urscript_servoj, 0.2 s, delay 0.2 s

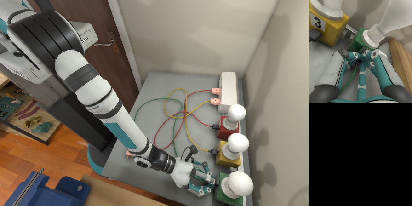R joints 11 85 75 -26 -48 117, 802 -67 48, 90 15 -41, 3 -96 -28, 13, tips 0 -14 143, 11 -4 142, 6 9 142, -5 18 145, -15 -11 144. Torso joints 864. Camera 743 -192 633, -40 48 -78, 86 48 -15
servoj([0.1998, 1.4914, 1.3145, -0.4462, -0.8437, 2.0358])
rq_move(234)
set_thumb([0.000, -0.014, 0.143])
set_index([0.011, -0.004, 0.142])
set_middle([0.006, 0.009, 0.142])
set_ring([-0.005, 0.018, 0.145])
set_little([-0.015, -0.011, 0.144])
set_torso([0.864])

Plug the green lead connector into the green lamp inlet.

servoj([0.2221, 1.5027, 1.2798, -0.5464, -0.8340, 2.0805])
rq_move(255)
set_index([0.010, -0.003, 0.141])
set_middle([0.006, 0.008, 0.141])
set_ring([-0.006, 0.008, 0.141])
set_little([-0.010, -0.003, 0.141])
